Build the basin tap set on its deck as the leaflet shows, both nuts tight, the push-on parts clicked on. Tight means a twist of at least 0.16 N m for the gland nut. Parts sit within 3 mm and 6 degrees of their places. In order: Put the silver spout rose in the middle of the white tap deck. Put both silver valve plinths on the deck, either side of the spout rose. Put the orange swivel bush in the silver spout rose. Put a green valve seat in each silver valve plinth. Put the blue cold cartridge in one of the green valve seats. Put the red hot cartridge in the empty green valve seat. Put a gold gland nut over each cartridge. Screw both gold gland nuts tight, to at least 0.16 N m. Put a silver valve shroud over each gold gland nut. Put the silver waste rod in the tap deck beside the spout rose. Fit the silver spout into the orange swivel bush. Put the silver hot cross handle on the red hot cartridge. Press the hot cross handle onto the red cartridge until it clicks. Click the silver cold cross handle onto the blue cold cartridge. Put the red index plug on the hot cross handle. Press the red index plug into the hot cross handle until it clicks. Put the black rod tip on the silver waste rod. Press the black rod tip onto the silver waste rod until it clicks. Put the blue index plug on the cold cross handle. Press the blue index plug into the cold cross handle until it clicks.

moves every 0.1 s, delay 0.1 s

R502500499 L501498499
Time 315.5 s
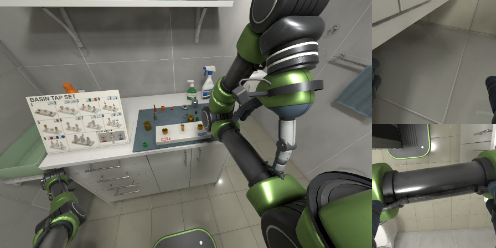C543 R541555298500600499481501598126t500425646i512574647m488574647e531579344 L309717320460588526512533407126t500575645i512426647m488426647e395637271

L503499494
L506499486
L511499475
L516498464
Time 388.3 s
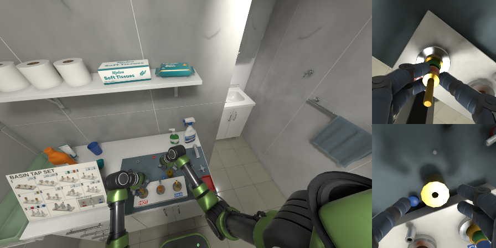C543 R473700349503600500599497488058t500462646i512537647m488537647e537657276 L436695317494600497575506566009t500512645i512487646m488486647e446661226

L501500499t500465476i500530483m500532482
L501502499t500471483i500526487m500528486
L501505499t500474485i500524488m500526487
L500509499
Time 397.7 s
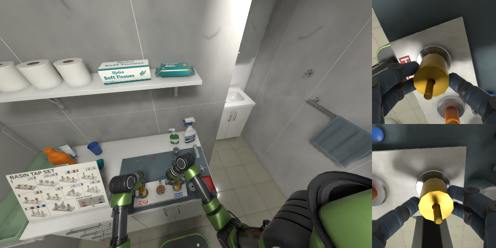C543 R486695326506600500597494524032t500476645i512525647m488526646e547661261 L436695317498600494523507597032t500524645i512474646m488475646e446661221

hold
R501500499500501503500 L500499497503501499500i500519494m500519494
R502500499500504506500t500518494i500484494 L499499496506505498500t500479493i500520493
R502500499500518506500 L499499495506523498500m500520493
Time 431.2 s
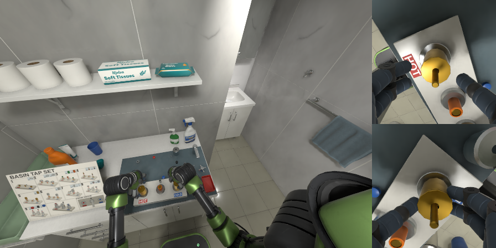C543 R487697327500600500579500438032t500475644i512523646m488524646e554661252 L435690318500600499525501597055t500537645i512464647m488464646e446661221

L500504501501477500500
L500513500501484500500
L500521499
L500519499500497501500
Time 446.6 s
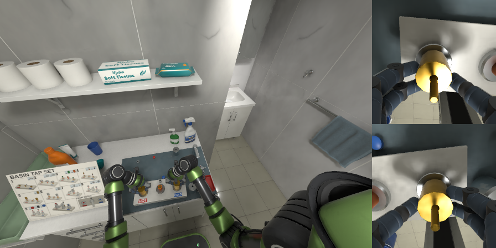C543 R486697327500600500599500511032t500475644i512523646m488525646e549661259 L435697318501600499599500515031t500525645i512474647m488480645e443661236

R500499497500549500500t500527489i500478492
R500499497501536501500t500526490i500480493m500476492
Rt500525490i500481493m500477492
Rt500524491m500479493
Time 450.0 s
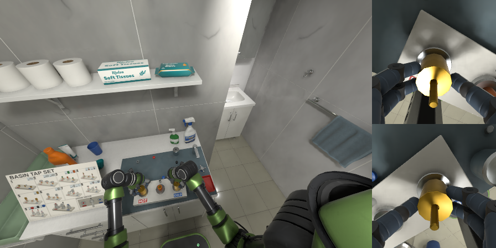C543 R487697327500600501593500464032t500475644i512523646m488525646e553661253 L435697319500600500585500553032t500526644i512476646m488477646e445661229

L500498498501511499500t500466483m500527489
L499498498501527499500t500467484m500526490
L500498498501533499500
L499498499500526500500t500468485
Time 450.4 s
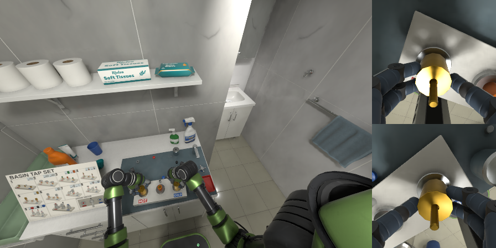C543 R487697327500600501593500464032t500475644i512523646m488525646e553661253 L435697318500600500592500540031t500525644i512476646m488478645e444661230

L499498500t500469486i500527490m500523492
Li500527490m500521492
Lt500470487i500526490
L499499500501503500500
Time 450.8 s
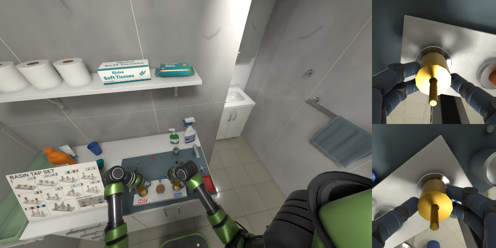C543 R486697327500600501593500464032t500475644i512523646m488525646e553661253 L435697318500600499597500526031t500525644i512475646m488478646e443661234

Lt500471488i500525491m500521492
hold
Lt500472488m500520492
Rt500516495i500487496m500484495 Lt500478492i500519494m500515495
R500499498500501500500t500506499i500496499m500494499 L499499499500501500500t500492498i500507499m500505499
R500500499t500499500i500501500m500501500 L500499499500500500500t500501500i500499500m500499500
R500500499500500500500t500498500i500502500m500502500 Lt500502500i500498500m500498500
R500498499t500497500i500503500m500503500 L500498499t500503500i500497500m500497500
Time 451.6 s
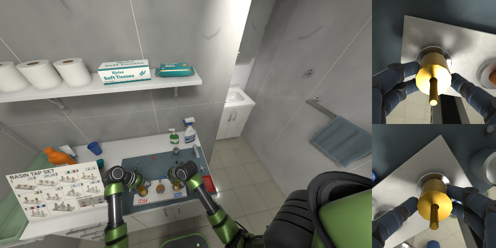C543 R486697327501600501593500464034t500474645i512524646m488525647e553661253 L435697318500600500597500526034t500527644i512475646m488477646e443661234

R500489499t500496500i500503500m500504500 L500487499t500503500i500496500m500496500
R501477499t500487500i500515500m500512500 L501474500500500500500t500513500i500488500m500484500
R504462499500502500500t500486501i500517500m500514500 L506461508500496500500t500516501i500486500m500483500
R510453498500503499500i500514500 L512455518500492500500t500511501
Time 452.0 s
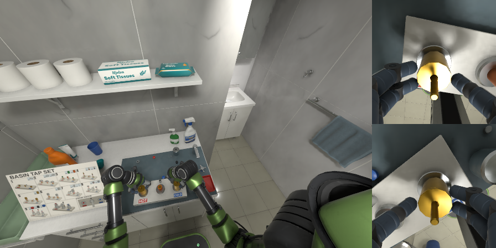C543 R487693327500600501593500464051t500465645i512533647m488533647e552661254 L435692319500600500597500526051t500535645i512467647m488468646e443661236

R523456497500504499500i500506500 L522462534500489500500
R536468497500504499500 L530474547500488500500i500497500
R546492496499505499500t500499500 L536487556500487500500
R550514496499505499500m500501500 L538496559500486500500
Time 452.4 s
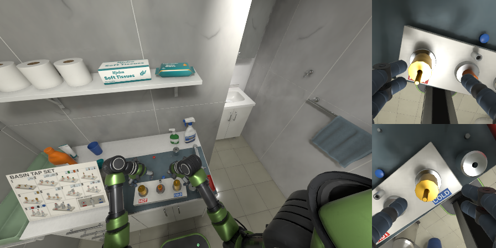C543 R494680326501600501592499460068t500457646i512542647m488542647e553661253 L442681330500600499593500537068t500543645i512458646m488458646e442660248

R546533495499505499500 L539502560500485500500
R540542496499505499500 L538506560501485500500
R528542496 L538509560501485500500
R517536498500503500500 L537511560501485500500
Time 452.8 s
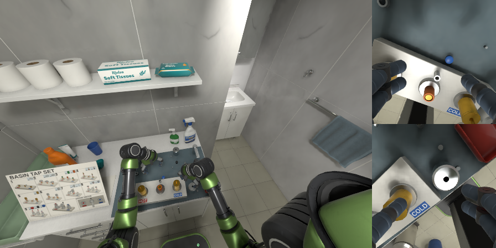C543 R508690325502600499589498455068t500457646i512542647m488542647e557661242 L453682349500600499586501551068t500543645i512458647m488458646e443656262

R508524498 L537513560501485500500
L537515560501485500500
L537517560501485500500
L537518559501485500500
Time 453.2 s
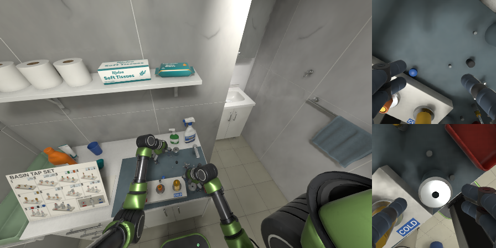C543 R511698325502600499588498453068t500457646i512542647m488542647e558660239 L465686368500600498576501564068t500543645i512458647m488458646e447650276

R500500499 L536520558501485501500
L534521556501486501500
L528522546501488501500
L521520534501491500500
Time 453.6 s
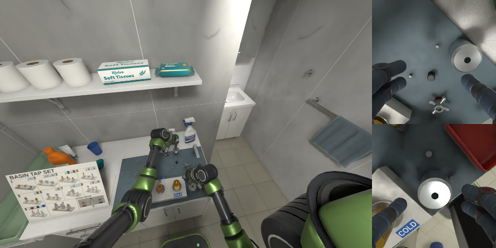C543 R511698325502600499588498453068t500457646i512542647m488542647e558660239 L475691385499600498566502575068t500543645i512458647m488458646e452643287

L511515519501494500500
L505508508
hold
hold
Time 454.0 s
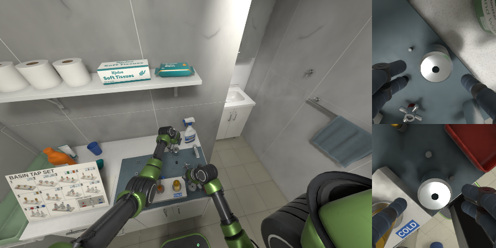C543 R511698324502600499588498453068t500457646i512542647m488542647e558660239 L481697394499600498560502580068t500543645i512458647m488458646e455635295

hold
hold
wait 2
L499500500
hold
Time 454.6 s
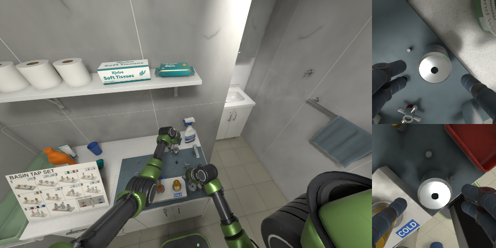C543 R511698325502600499588498453068t500457646i512542647m488542647e558660239 L481697394499600498560502580068t500543645i512458647m488458646e455635295

L499499500
hold
hold
R500509498t500505500i500495500m500495500 L499508499t500495500i500505500m500505500
R500517498 L500517498501500500500
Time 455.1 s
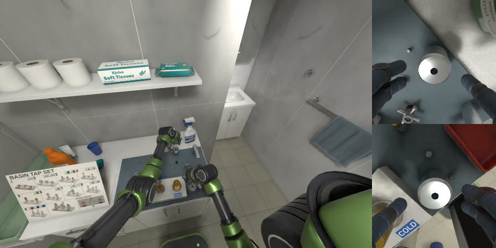C543 R511698325502600499588498453068t500457646i512542647m488542647e558660239 L481697394499600498560502580068t500543645i512458647m488458646e455635296

R500522497t500505500i500495500m500495500 L500522498t500495500i500505500
R500519498t500505500i500495500m500495500 L500519498t500495500i500505500m500505500
R500512498t500505500i500495500m500495500 L500512499t500495500i500505500m500505500
Rt500505500i500495500m500495500 Lt500495500i500505500
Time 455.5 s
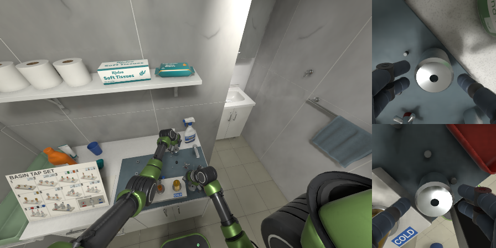C543 R511704324502600499588498453056t500463646i512536647m488536647e559660238 L481704394499600499560501580056t500537645i512464647m488463646e456635296

Rt500505500i500495500m500495500 Lt500495500i500505500m500505500
Rt500505500i500495500m500495500 Lt500495500i500505500m500504500
Rt500505500i500495500m500495500 Lt500495500i500505500m500504500
Rt500500499i500499500m500500499 Lt500499500i500501500m500500501
Rt500507498i500496499m500495499 Lt500494499i500505499m500504500
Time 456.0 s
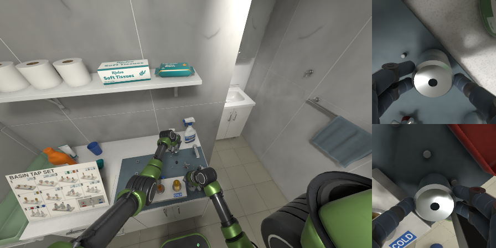C543 R511705324501600499588498453046t500468646i512531647m488531647e559660237 L481705394499600499560501580047t500532646i512469647m488468646e456635296

R499498499t500513497i500491498m500491498 L499498498t500487497i500509498m500509499
R499490499t500518495i500487497m500487497 L497490495500501500500t500483495i500513497m500513497
R497479500500499499500 L494480489i500513497
R491462500500498499500i500486497m500486497 L487467477500502500500t500484496i500515497m500514497
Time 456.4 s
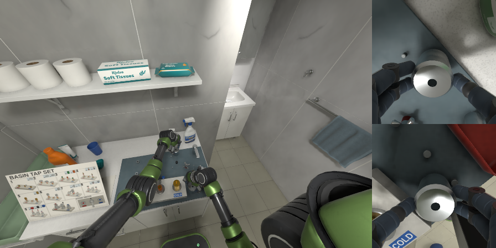C543 R511704324502600499588498453044t500470645i512530647m488531646e559660238 L480703394499600499560501580044t500530645i512469647m488468647e455636295

R485449500500497500500 L479459464500503500500t500484496
R478440500500497500500t500515496 L473454454500504500500
R474438500500496500500 L469454449500505500500
R469438501500496500500 L467455446499505500500
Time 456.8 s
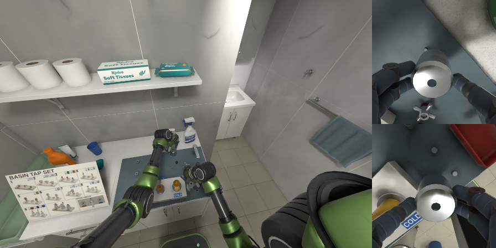C543 R507691324502600499589498455043t500470645i512530647m488531646e557661242 L475693385499600500562501578044t500530645i512469647m488468647e452643286

R466441501500496500500 L467457445499505500500
R460447502499495500500 L466458445499505500500
R457459502499495500500 L467460444499505500500
R462490502500495500500 L466462443499505500500
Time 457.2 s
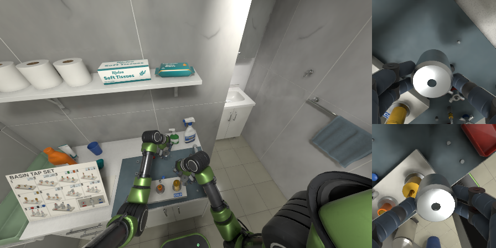C543 R497672326502600500591498459043t500470645i512530647m488531646e551661256 L465679369499600500566501575044t500530645i512469647m488468647e448651274

R473521501 L465464441499505501500
R486539499500498500500 L465467440499506501500
R495539499 L465469439499505501500
R499527499 L464474438499504500500
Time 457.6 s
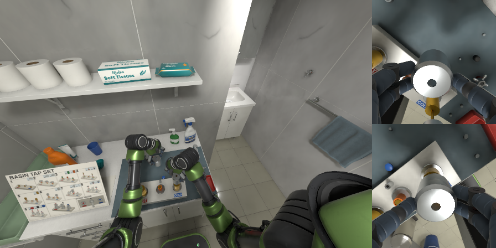C543 R487674326503600499593497464043t500470645i512530647m488531646e547661261 L455668351499600500570501571044t500530645i512469647m488468647e444656264

L463481438
L463494438
L465509441
L472530452499504500500
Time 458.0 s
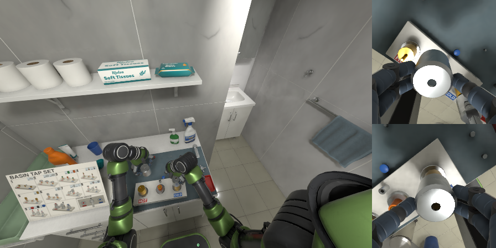C543 R486680327502600499593498464043t500470645i512530647m488531646e548661259 L443661332499600500573501569044t500530645i512469647m488468647e441659253

L480547466499508500500
L490552481
L496546491499505501500
L499530497
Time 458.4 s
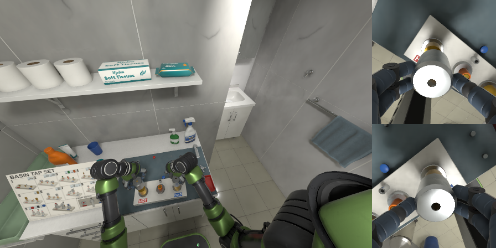C543 R487681327502600499593498464043t500470645i512530647m488531646e549661259 L435675319499600499577501564044t500530645i512469647m488468647e443661235

hold
hold
hold
hold
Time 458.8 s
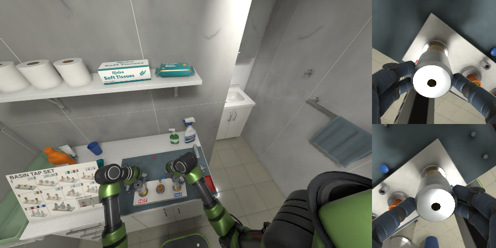C543 R487681327502600499593498464043t500470645i512530647m488531646e549661259 L435680318499600499578502563044t500530645i512469647m488468647e444661233

L501499498
Lt500485496m500515496
R501501499 L501500500
R500503499500500499500 L501502502
R500505500 L501504503
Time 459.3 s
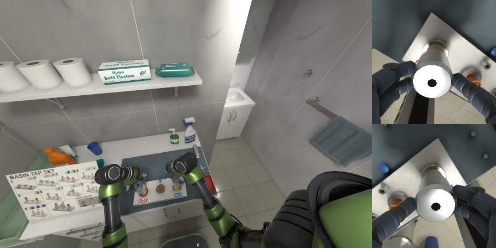C543 R487681327502600499593498464043t500470645i512530647m488531646e549661259 L435681319498600499578502563043t500530645i512470647m488469646e444661233

R500506500499500499500 L501505502
R500507500 L501506500
R500507499 L501507499
R501507499 L501507499
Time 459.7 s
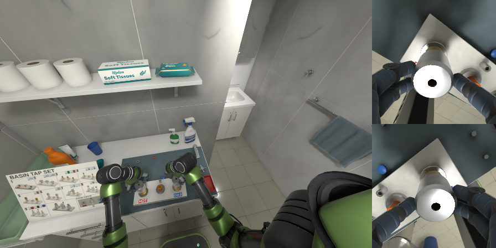C543 R486683327504600498593496464043t500470645i512530647m488531646e549661258 L435683319498600499578502563044t500530645i512470647m488469646e444661233

R501507499 L501507499
R501507499 L501507499
R501507499 L501507499
R500507499 L500507499
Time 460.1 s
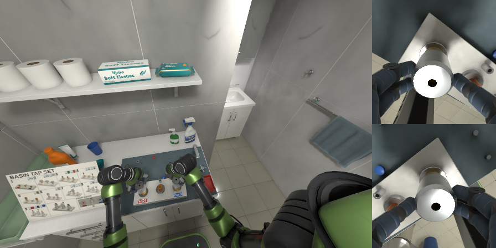C543 R487686327504600498593496464043t500470645i512530647m488531646e549661258 L435685319499600499578502563044t500530645i512470647m488469646e444661232

R500507499 L500507499
R500507499 L500507499
R501507499 L501507499
R501507499 L501507499
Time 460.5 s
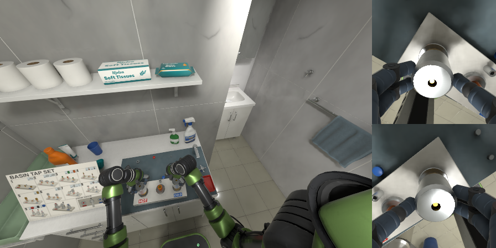C543 R486688327504600498593496464043t500470645i512530647m488531646e550661257 L435688319499600499578502563044t500530645i512470647m488469646e445661231

R501507499 L501507499
R500507499 L500507499
R500507499 L500507499
R500507499 L500507499
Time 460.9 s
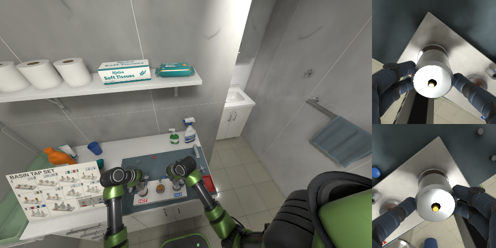C543 R486691327503600498593496464043t500470645i512530647m488531646e550661256 L435690319499600499578502563044t500530645i512470647m488469646e445661230

R501507499t500515497i500485496 L501507499
R501507499 L501507499
R501507499 L501507499
R501507499 L501507499
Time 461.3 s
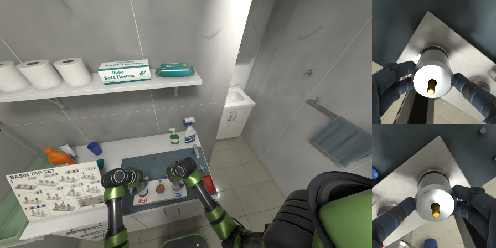C543 R486693327504600498593496464043t500470645i512530646m488530646e551661256 L435693319498600499578502563044t500530645i512470647m488469646e445661229

R500507499 L500507499
R500506499 L500506499
hold
hold
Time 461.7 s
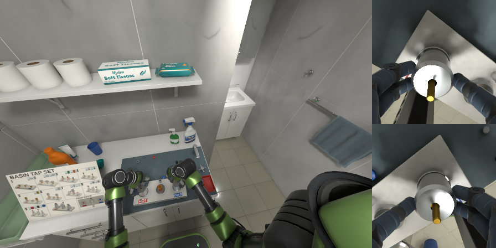C543 R486695327503600498593496464043t500470645i512530646m488530646e551661255 L435695320498600499578502563043t500530645i512470647m488469646e445661229

hold
Rt500510498i500491498m500491498 L501500499499501500500t500490498i500509498m500509498
Rt500502500i500498500m500498500 L500500499499502500500t500498500i500502500m500502500
Rt500499500i500501500m500501500 L500500499500501500500t500501500i500499500m500499500
R501499499t500498500i500502500m500502500 L500499499500500500500t500502500i500498500m500498500
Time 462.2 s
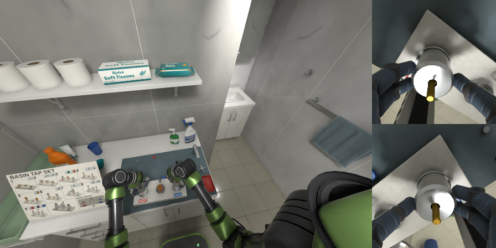C543 R486695327503600499593496464044t500469645i512530646m488531646e551661255 L435695320498600498578503562045t500531645i512470647m488469646e445661230

R501489499t500497500i500503500m500503500 L501489499t500503500i500496500m500497500
R502478503500499500500t500494500i500505500m500505500 L503476500500499500500t500505500i500494500m500495500
R508469516501496500500t500490500i500509500m500509500 L512460504t500510500i500491500m500491500
R515467532500493500500m500507500 L523453509t500508500m500493500
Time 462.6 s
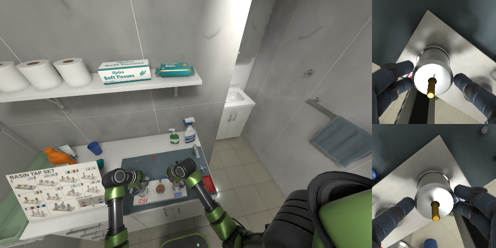C543 R487693327503600498593496464051t500466645i512533647m488534647e551661256 L435692320498600498578502562051t500534645i512466647m488466647e445661230

R522472546500490500500 L537455515
R526478554500489499500 L549463520500499501500
R528484557500489499500 L557473523
R528487558500489499500 L562482524499499500500
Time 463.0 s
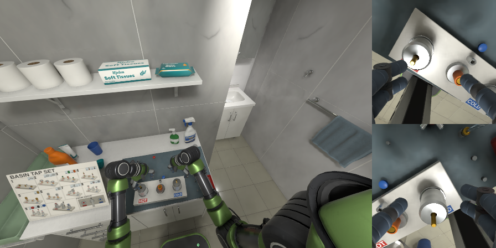C543 R493683342504600499597496474066t500458645i512541647m488541646e545660269 L447678325497600498578503563066t500542645i512459647m488459646e444661240

R528490559500489500500 L564489525
R528493559501489500500 L565494525500499500500
R529495559501489500500 L565498525500499500500
R529497559501489499500 L565501525
